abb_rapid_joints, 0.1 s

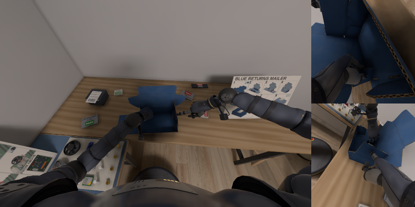R joints 60 66 -79 109 93 -53 -41, 441 -244 113, -2 -11 -99, 25 96 -11, 0, tips 30 83 88, 30 149 89, 5 40 64, -10 38 59, -21 38 54. L joints 14 21 -44 109 5 -63 -29, 501 72 43, 52 33 -79, -41 91 11, 0, tips 17 -43 124, 22 -56 126, 5 -52 125, -12 -48 120, -28 -50 110. Torso joints 760. Base. Head -1 52. Camera 125 -1 664, 61 -1 -79, -1 -100 0
T_ROB_R: MoveAbsJ [59.7,66.5,-78.9,109.0,93.0,-53.1,-41.0], vmax, fine, tool0;
T_ROB_R: g_MoveTo 0.0;
T_ROB_R: Set_thumb [30.0,83.4,87.6];
T_ROB_R: Set_index [30.3,149.4,88.8];
T_ROB_R: Set_middle [5.2,39.8,63.9];
T_ROB_R: Set_ring [-10.2,37.8,58.9];
T_ROB_R: Set_little [-21.2,37.7,54.3];
T_ROB_L: MoveAbsJ [14.4,21.1,-44.2,109.4,5.1,-62.5,-29.1], vmax, fine, tool0;
T_ROB_L: g_MoveTo 0.0;
T_ROB_L: Set_thumb [17.3,-42.7,124.0];
T_ROB_L: Set_index [21.7,-55.5,125.7];
T_ROB_L: Set_middle [4.9,-51.7,125.2];
T_ROB_L: Set_ring [-11.7,-48.0,120.2];
T_ROB_L: Set_little [-27.9,-50.1,109.6];
Set_torso [759.9];
Set_base [0.0,0.0,0.0];
Set_head [-0.6,52.2];

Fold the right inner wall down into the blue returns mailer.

T_ROB_R: MoveAbsJ [59.6,66.3,-78.9,108.8,93.1,-53.1,-41.2], vmax, fine, tool0;
T_ROB_R: Set_thumb [30.5,83.4,86.9];
T_ROB_R: Set_index [36.3,139.4,99.8];
T_ROB_R: Set_middle [5.2,39.8,63.8];
T_ROB_R: Set_ring [-10.4,37.7,59.0];
T_ROB_R: Set_little [-20.2,37.6,54.8];
T_ROB_L: MoveAbsJ [12.8,21.3,-44.6,108.7,2.1,-59.3,-28.3], vmax, fine, tool0;
T_ROB_L: Set_thumb [19.8,-79.6,102.1];
T_ROB_L: Set_index [19.1,-32.6,114.0];
T_ROB_L: Set_middle [5.0,-40.6,119.1];
T_ROB_L: Set_ring [-11.1,-44.2,118.3];
T_ROB_L: Set_little [-27.8,-50.1,109.6];
